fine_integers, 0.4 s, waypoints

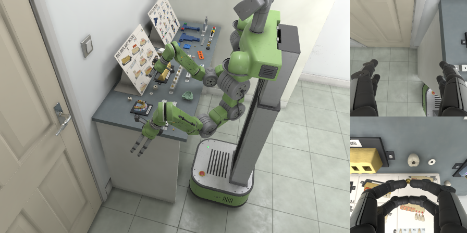R 573 -72 84, 50 2 -87, -4 100 0, 4, tips 18 -10 131, 18 10 131, -18 7 130, -18 -6 130. L 443 462 126, 46 0 -89, 0 -100 0, 126, tips 18 74 147, 18 -74 147, -18 -74 147, -18 74 147. Base. Camera 119 1181 1085, 16 -68 -71, -96 -26 3
57291,-7225,8410,-496,26188,122,388,1835,-1003,13057,1842,985,13075,-1842,662,12969,-1842,-601,12964,44288,46152,12554,30481,-22,7434,12610,1842,7401,14657,1842,-7408,14653,-1842,-7408,14653,-1842,7409,14653,0,0,0

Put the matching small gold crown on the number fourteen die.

57280,-7336,8405,-487,26187,158,0,1835,-734,12895,1842,583,12860,-1842,422,12847,-1842,-357,12836,44279,46035,12624,30505,-31,7444,12610,1842,7402,14656,1842,-7410,14652,-1842,-7410,14652,-1842,7410,14652,18,5345,-3
